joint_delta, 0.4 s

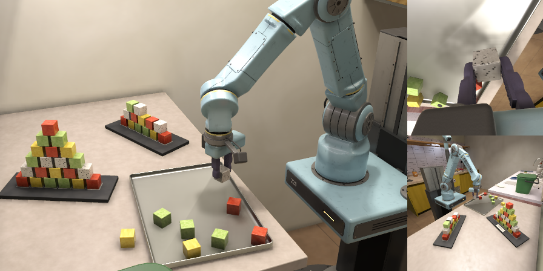R joints -27 23 -24 118 2 47 48, 480 58 949, 1 0 -100, -92 -39 -1, 30. Torso joints 490. Base. Camera 865 959 1543, -32 -83 -45, -93 36 0

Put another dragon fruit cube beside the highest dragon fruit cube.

R618498489446472566363499
